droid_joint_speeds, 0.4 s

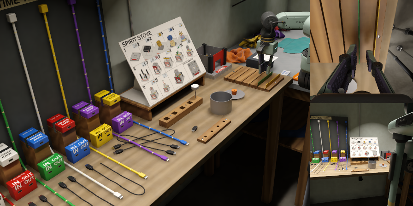R joints 89 108 -70 131 -64 92 -54, 539 -101 943, 1 0 -100, -98 -18 -1, 20. Torso joints 618. Base. Camera -417 1284 1703, 70 -52 -49, -63 -78 -8

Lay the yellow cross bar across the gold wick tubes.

[0.19, -0.08, 0.02, 0.22, -0.04, -0.02, 0.01, 0.83, 0.000, 0.000, 0.000, 0.000]
